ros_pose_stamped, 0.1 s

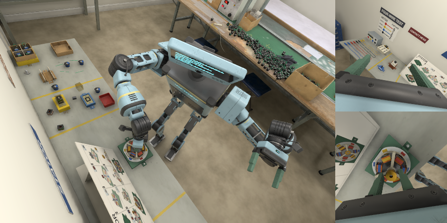R 538 -16 82, 0 1 -100, -80 -60 -1, 40. L 426 478 388, 93 17 -32, 25 -94 22, 110. Base. Camera 878 191 968, -57 -20 -79, -59 77 23
right_pose: {position: {x: 0.5379, y: -0.0164, z: 0.0820}, orientation: {x: -0.895, y: 0.446, z: 0.000, w: 0.005}}
right_gripper: {position: 0.0402}
left_pose: {position: {x: 0.4263, y: 0.4776, z: 0.3877}, orientation: {x: 0.796, y: 0.166, z: 0.582, w: 0.015}}
left_gripper: {position: 0.1100}
base: {forward: 0.0000, left: 0.0000, turn_left: 0.000}

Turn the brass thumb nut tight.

right_pose: {position: {x: 0.5379, y: -0.0164, z: 0.0829}, orientation: {x: -0.895, y: 0.446, z: 0.000, w: 0.005}}
base: {forward: -0.0001, left: 0.0000, turn_left: 0.000}
